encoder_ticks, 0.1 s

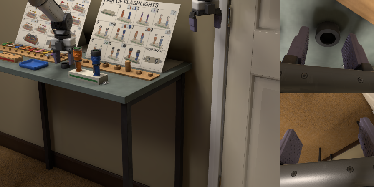R joints -48 3 0 132 0 -84 0, 104 -251 207, 0 -3 -100, 4 -100 3, 94. L joints 26 28 -66 59 44 -54 0, 421 262 32, 0 0 -100, -56 -83 0, 56. Torso joints 760. Base. Camera -1505 541 609, 89 -29 -36, -31 -95 -1
1503,2087,2048,3550,2052,1092,2052,94,2340,2365,1300,2723,2552,1430,2046,56,760,0,0,2048

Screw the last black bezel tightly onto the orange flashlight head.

1503,2087,2048,3550,2052,1092,2052,94,2340,2343,1300,2675,2553,1453,2028,56,760,0,0,2048
